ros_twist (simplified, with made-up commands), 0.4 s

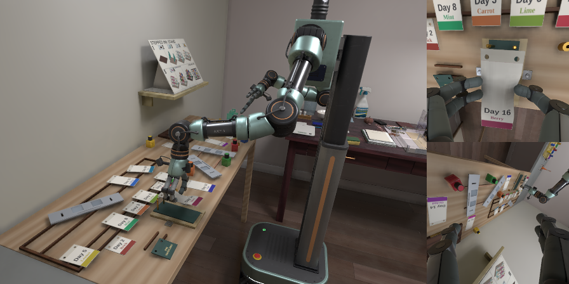R 331 -74 251, 36 79 -50, -34 61 72, 126, tips 0 -75 146, 12 74 147, -12 74 147. L 408 596 70, 0 15 -99, -4 -99 -15, 47, tips 0 34 132, 12 -31 130, -12 -31 131. Base. Camera 57 1314 615, 28 -88 -39, -94 -32 5

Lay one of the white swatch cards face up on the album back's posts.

right_twist: {linear: {x: -0.001, y: 0.000, z: 0.000}, angular: {x: 0.00, y: 0.00, z: 0.00}}
right_gripper: {position: 0.126}
right_thumb: {thumb_x: 0.000, thumb_y: 0.000, thumb_z: 0.000}
right_index: {index_x: 0.000, index_y: 0.000, index_z: 0.000}
right_middle: {middle_x: 0.000, middle_y: 0.000, middle_z: 0.000}
left_twist: {linear: {x: 0.012, y: 0.004, z: -0.007}, angular: {x: -0.03, y: 0.04, z: 0.00}}
left_gripper: {position: 0.043}
left_thumb: {thumb_x: 0.000, thumb_y: 0.000, thumb_z: 0.000}
left_index: {index_x: 0.000, index_y: 0.000, index_z: 0.000}
left_middle: {middle_x: 0.000, middle_y: 0.000, middle_z: 0.000}
cmd_vel: {linear: {x: 0.000, y: 0.000}, angular: {z: 0.000}}
